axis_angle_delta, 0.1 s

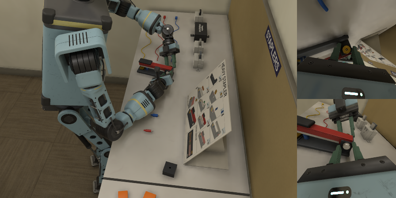R 440 31 48, 53 81 -26, 80 -37 48, 34. L 476 92 45, -10 -82 -56, 71 -45 54, 34. Base. Camera 80 -1118 1087, 15 68 -72, 98 -21 0

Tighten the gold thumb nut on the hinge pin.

right position: 0.1 0.1 0.0; rotation: -0.53 -0.81 0.27 17.9
left position: 0.0 -0.2 0.0; rotation: 0.56 0.83 -0.04 13.4
base: 0.0 0.0 0.0
